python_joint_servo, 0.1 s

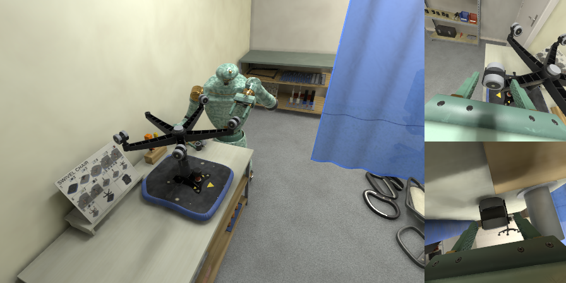R joints 1 20 18 125 116 -105 147, 410 -209 689, 26 83 -50, -95 30 0, 79. L joints 119 19 -48 65 87 -91 41, 777 128 1160, 79 -35 -51, -41 -91 0, 68. Torso joints 129. Base. Camera 1868 200 1745, -81 -16 -57, -16 99 -5
right.servo_j([0.019, 0.356, 0.308, 2.178, 2.024, -1.831, 2.574])
right.gripper.move(0.079)
left.servo_j([2.080, 0.339, -0.835, 1.128, 1.517, -1.591, 0.710])
left.gripper.move(0.068)
torso.move(0.129)
base.move(0.000, 0.000, 0.000)

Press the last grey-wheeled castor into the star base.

right.servo_j([0.026, 0.310, 0.271, 2.149, 1.958, -1.817, 2.533])
left.servo_j([2.079, 0.340, -0.835, 1.128, 1.517, -1.591, 0.709])
